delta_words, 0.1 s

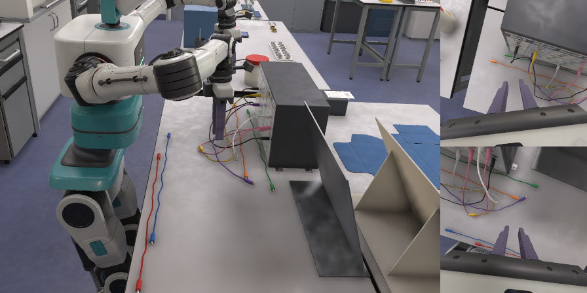R 25 562 1097, 2 100 1, 24 1 -97, 27. L 67 520 1558, 13 99 6, 45 0 -89, 30. Base. Camera 1593, 3 48 87, 100 -5 0

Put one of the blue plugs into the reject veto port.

R down 1 away 1 tipnear 1 cw 6 tipleft 1 L right 0 B500500500
